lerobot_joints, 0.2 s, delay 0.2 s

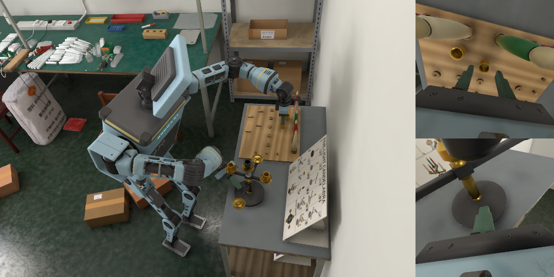R joints 105 -15 -128 92 -141 97 -39, 463 48 32, 81 -24 -54, -29 -96 -1, 0. L joints 97 67 -85 76 -93 80 -154, 506 528 79, 0 -1 -100, 30 -95 0, 49. Torso joints 445. Base. Camera 950 -772 1445, -41 54 -73, 86 49 -12
{"right_j1.pos": 105.5, "right_j2.pos": -15.3, "right_j3.pos": -127.9, "right_j4.pos": 91.9, "right_j5.pos": -140.5, "right_j6.pos": 96.7, "right_j7.pos": -39.0, "right_grip.pos": 0, "left_j1.pos": 97.1, "left_j2.pos": 67.1, "left_j3.pos": -85.2, "left_j4.pos": 76.1, "left_j5.pos": -93.2, "left_j6.pos": 79.9, "left_j7.pos": -153.6, "left_grip.pos": 44, "t1.pos": 445.0, "forward.pos": 0.0, "left.pos": 0.0, "turn_left.pos": 0.0}

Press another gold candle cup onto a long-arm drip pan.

{"right_j1.pos": 105.6, "right_j2.pos": -15.2, "right_j3.pos": -127.9, "right_j4.pos": 91.8, "right_j5.pos": -140.4, "right_j6.pos": 96.5, "right_j7.pos": -39.1, "right_grip.pos": 0, "left_j1.pos": 96.1, "left_j2.pos": 65.7, "left_j3.pos": -89.2, "left_j4.pos": 74.1, "left_j5.pos": -92.7, "left_j6.pos": 75.2, "left_j7.pos": -153.8, "left_grip.pos": 44, "t1.pos": 444.3, "forward.pos": 0.0, "left.pos": 0.0, "turn_left.pos": 0.0}
